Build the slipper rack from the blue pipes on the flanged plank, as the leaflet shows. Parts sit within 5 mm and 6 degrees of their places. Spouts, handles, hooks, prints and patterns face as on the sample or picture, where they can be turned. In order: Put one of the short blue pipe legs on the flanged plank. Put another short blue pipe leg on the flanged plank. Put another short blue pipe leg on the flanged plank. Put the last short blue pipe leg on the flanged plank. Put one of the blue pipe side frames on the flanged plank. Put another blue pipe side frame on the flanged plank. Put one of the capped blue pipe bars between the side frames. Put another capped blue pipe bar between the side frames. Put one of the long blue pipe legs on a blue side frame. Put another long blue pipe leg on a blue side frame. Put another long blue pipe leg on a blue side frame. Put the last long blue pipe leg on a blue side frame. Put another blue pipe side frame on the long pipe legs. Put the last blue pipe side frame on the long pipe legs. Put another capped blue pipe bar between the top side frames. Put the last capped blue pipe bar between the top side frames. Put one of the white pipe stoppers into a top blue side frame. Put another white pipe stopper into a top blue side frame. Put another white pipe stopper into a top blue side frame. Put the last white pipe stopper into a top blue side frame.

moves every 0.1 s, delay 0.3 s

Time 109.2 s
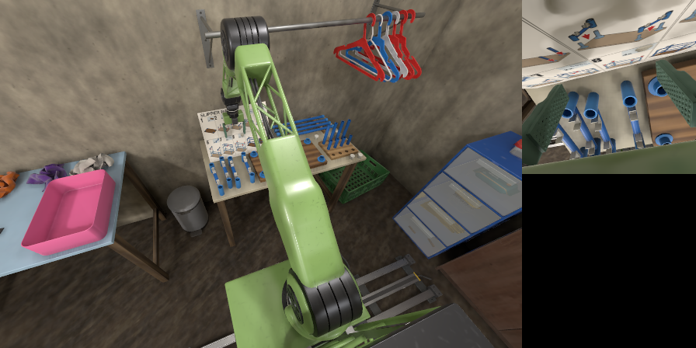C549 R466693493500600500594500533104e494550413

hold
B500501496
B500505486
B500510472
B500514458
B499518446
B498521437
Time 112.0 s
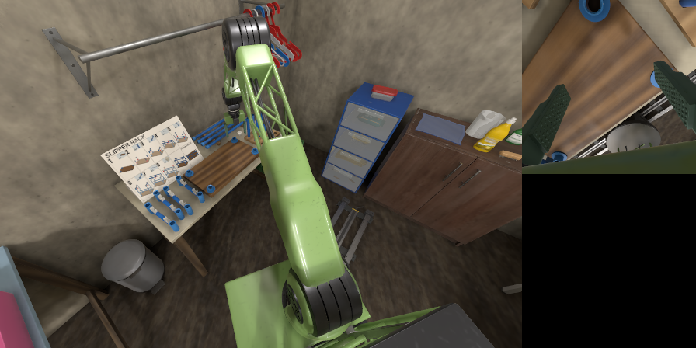C549 R468693495500600500593500537093e495551414

R532502530500482500500
R531502530500482500500
R528502527501483500500
R524504522501485500500
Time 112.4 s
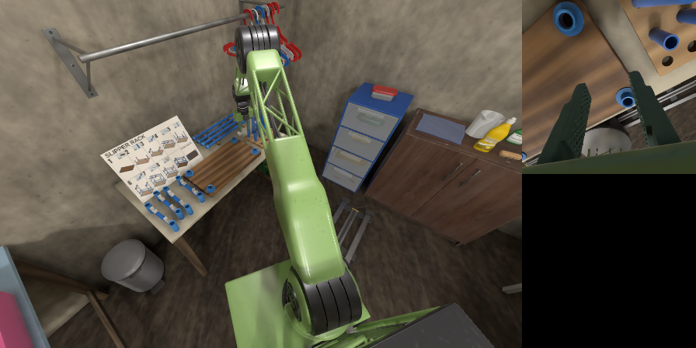C549 R481695506500600500583500556038e504557420

R516504514500490500500
R509505508500494500500
hold
hold
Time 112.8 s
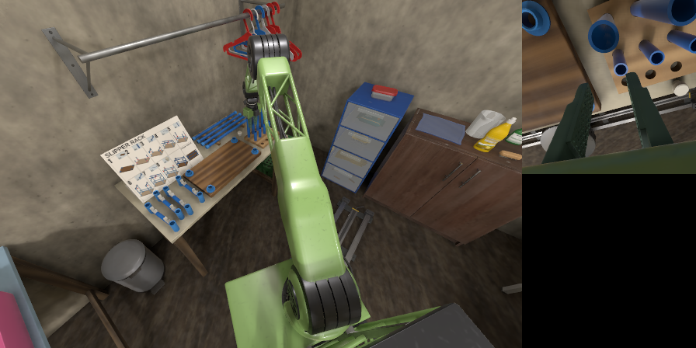C549 R493696517500600500565500576038e512564426

R500500500
hold
hold
hold
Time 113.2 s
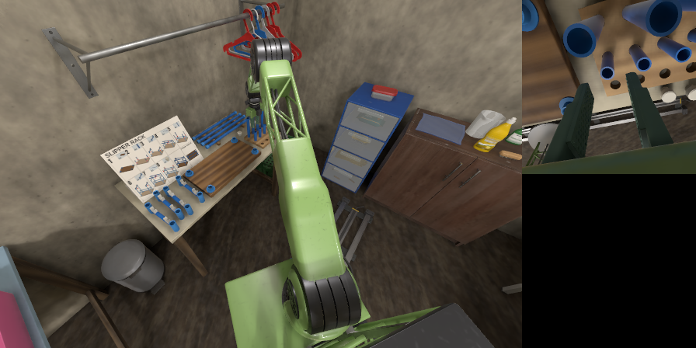C549 R495697519500600500561500579038e513566427

R500504499
R501510498500499500500
R501519497
R501525497
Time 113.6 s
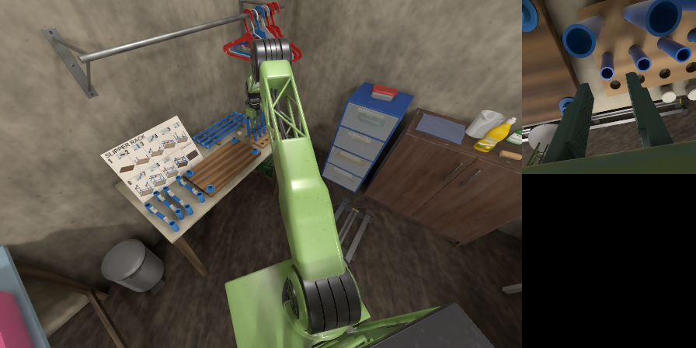C549 R495697519500600500561500579038e513566427

R500529498
R500528499
R500521500
R500513500
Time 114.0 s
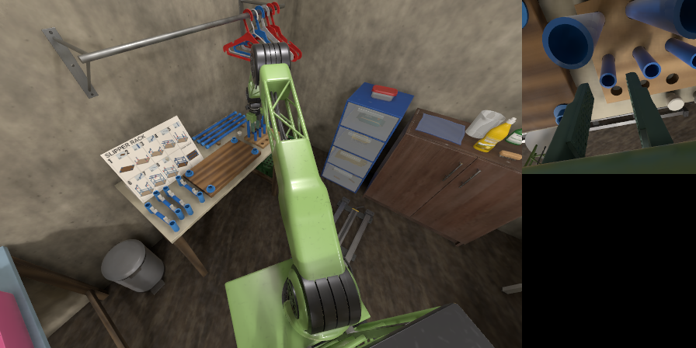C549 R496706518500600500561500579038e513570429

R500506500
R500502500
hold
R500500500500500499462
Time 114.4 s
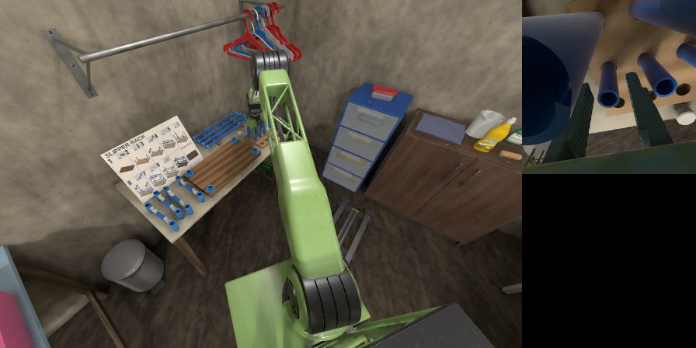C549 R496714518500600500561500579038e512576432

hold
hold
hold
R500500500
hold
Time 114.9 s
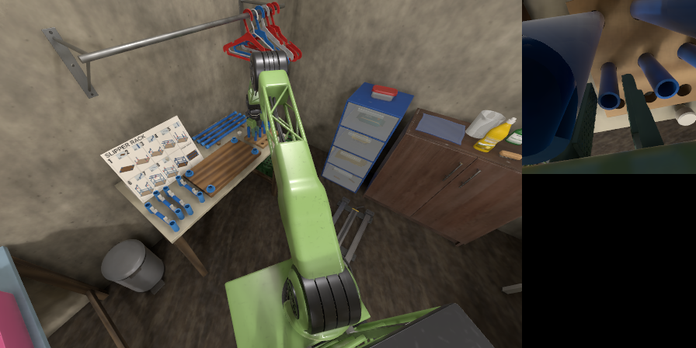C549 R496715518501600500561500579023e512576432

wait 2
R500499500
hold
R500496500
R500491500
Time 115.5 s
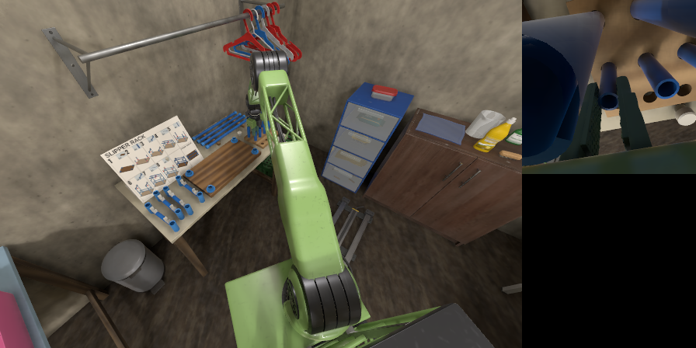C549 R496715518501600500561500579018e512576432

R500484500
R500479499
R497478493
R491479484
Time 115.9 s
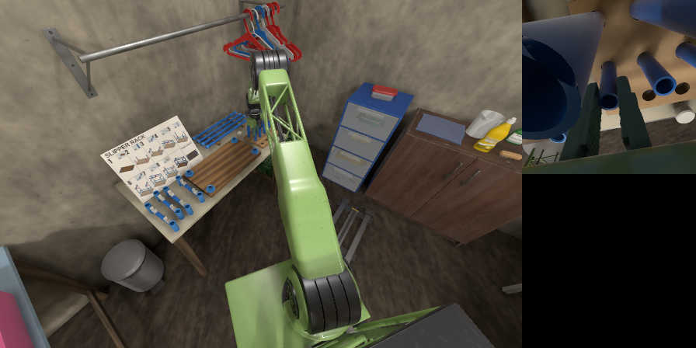C549 R496713518501600500561500579018e512575431

R485484473
R479490462
R476494455
R475496453
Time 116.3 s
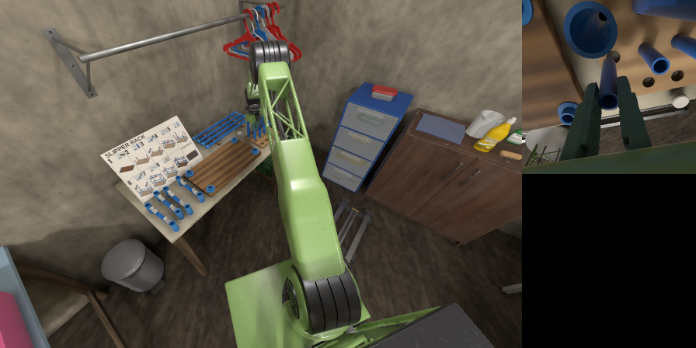C549 R494704515501600500561500579018e511567427

R475497453
R475498453
R474498453
R474499453
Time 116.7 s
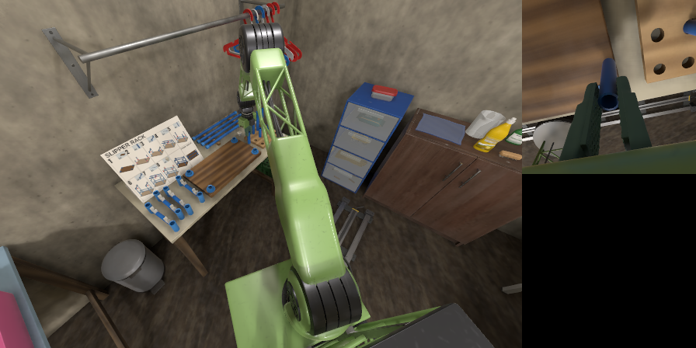C549 R484700496501600500561499579018e504554419

R474500453
R475501453
R475500453
R474500453
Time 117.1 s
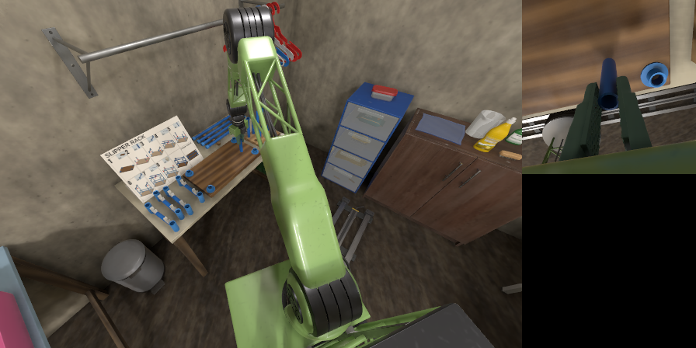C549 R473700476501600500561499579018e496544410

R474500453
R475500453
R475499454
R474498454
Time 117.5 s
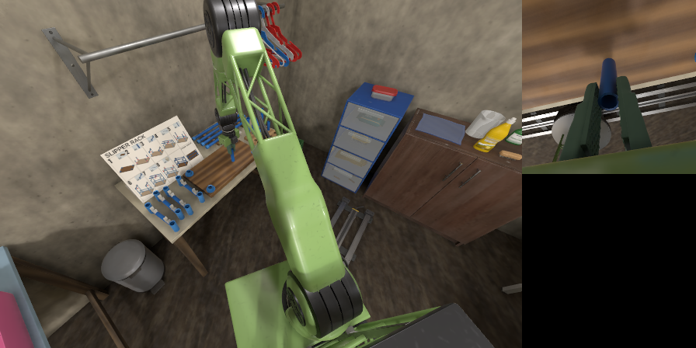C549 R462700455501600500561499579018e486537401

R474497453
R475497453
R476497455
R478497460
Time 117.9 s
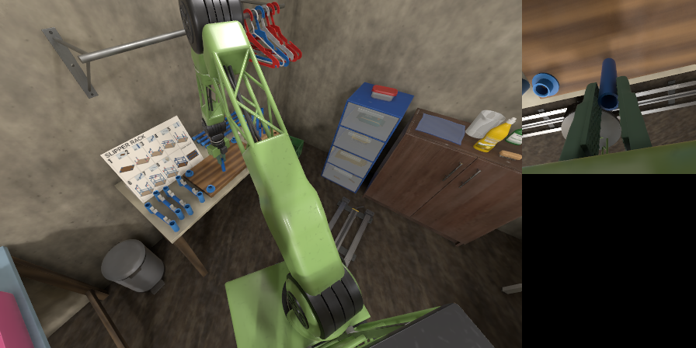C549 R451699435501600500561499579018e476532391

R483500469
R489502479
R494502489
R498501496
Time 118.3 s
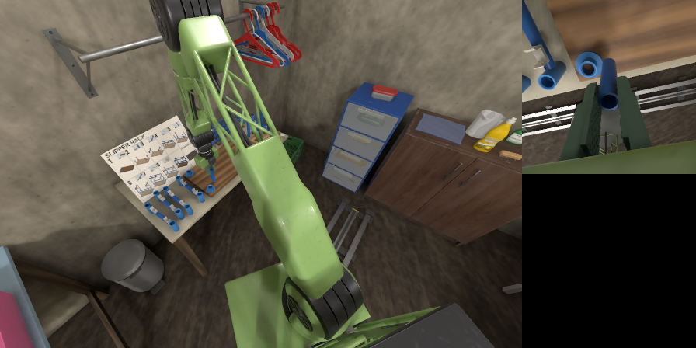C549 R441698416501600500561499579018e466528380

hold
hold
hold
R499504501
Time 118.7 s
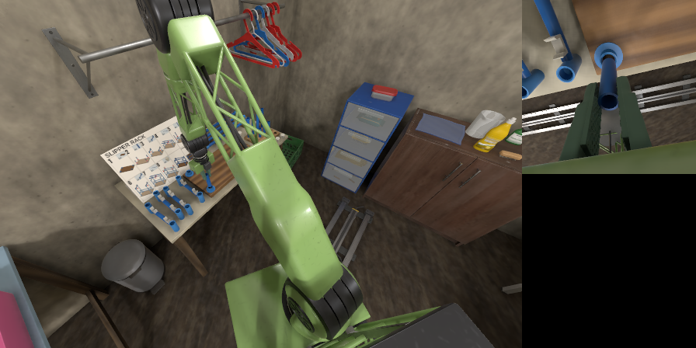C549 R438699409501600500561500579018e462527377

R498507501500500501500
R498509501
R500509500
R500511500
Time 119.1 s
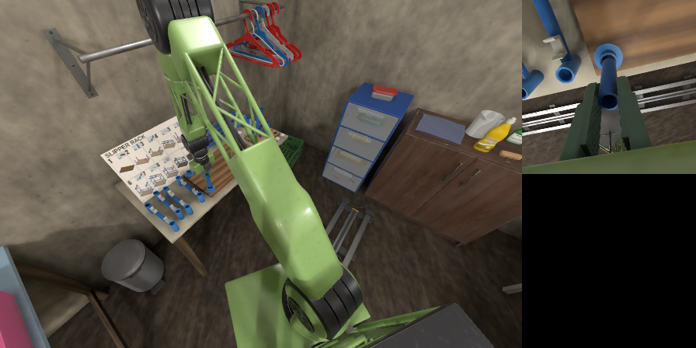C549 R438700410501600500561500579018e462528378

R500512500
R500515501
R500518501
R500517500
